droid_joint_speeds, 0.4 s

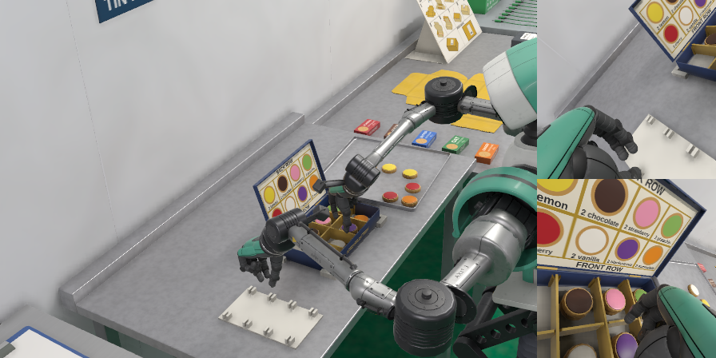R joints 98 12 -100 95 -121 100 -58, 495 8 62, 0 0 -100, 77 -64 0, 34, tips 15 13 124, 15 80 125, 6 43 72, -10 41 63, -21 40 57. L joints 38 87 -28 111 88 -57 2, 486 360 130, 0 -1 -100, -93 36 -1, 14, tips 15 -32 124, 23 -62 126, 7 -61 125, -10 -40 66, -21 -39 59. Torso joints 255. Base. Camera -230 1365 1089, 49 -71 -50, -84 -53 -7

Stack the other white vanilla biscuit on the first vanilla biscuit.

[0.10, 0.63, -0.08, 0.31, -0.09, -0.20, -0.27, 0.64, 0.000, 0.000, 0.000, 0.000, 0.000, 0.000, 0.000, 0.000, 0.002, -0.001, -0.001, 0.005, -0.002, -0.001, 0.003, 0.00, 0.01, 0.00, 0.00, 0.01, 0.01, -0.01, 0.85, 0.000, 0.000, 0.000, 0.000, 0.000, 0.000, 0.000, 0.000, 0.000, 0.000, 0.000, 0.000, 0.000, 0.000, 0.000, 0.000, 0.000, 0.000, 0.000]
